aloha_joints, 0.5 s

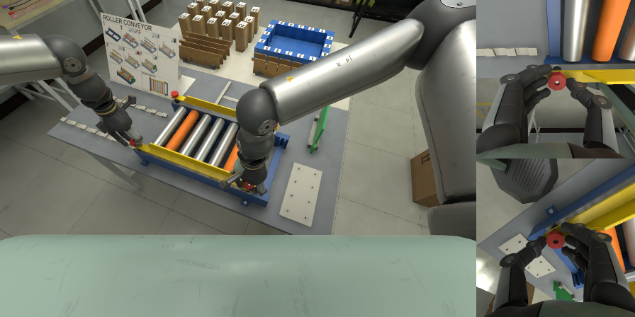R joints 100 14 -108 128 -72 -2 161, 342 -34 133, 0 0 -100, 76 65 0, 29, tips 0 -23 145, 23 17 146, 0 23 147, -23 17 145. L joints 113 56 -129 101 -68 8 -164, 508 376 133, 0 1 -100, -46 -89 0, 29, tips 0 26 146, 23 -15 145, 0 -21 147, -23 -15 145. Torso joints 748. Base. Head 0 60. Camera 121 1 677, 50 0 -87, 0 -100 0
[1.964, 0.970, -2.260, 1.770, -1.182, 0.140, -2.870, 0.23, 0.000, 0.026, 0.146, 0.023, -0.015, 0.145, 0.000, -0.021, 0.147, -0.023, -0.015, 0.145, 1.749, 0.245, -1.885, 2.225, -1.256, -0.029, 2.812, 0.23, 0.000, -0.023, 0.145, 0.023, 0.017, 0.146, 0.000, 0.023, 0.147, -0.023, 0.017, 0.145, 0.748, 0.000, 0.000, 0.000, 0.002, 1.047]

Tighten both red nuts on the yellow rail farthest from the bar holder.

[1.965, 0.971, -2.261, 1.775, -1.184, 0.137, -2.864, 0.33, 0.000, 0.032, 0.145, 0.023, -0.026, 0.146, 0.000, -0.028, 0.147, -0.023, -0.025, 0.146, 1.748, 0.246, -1.886, 2.223, -1.255, -0.030, 2.807, 0.33, 0.000, -0.030, 0.145, 0.023, 0.026, 0.147, 0.000, 0.028, 0.147, -0.023, 0.026, 0.146, 0.748, 0.000, 0.000, 0.000, 0.002, 1.047]
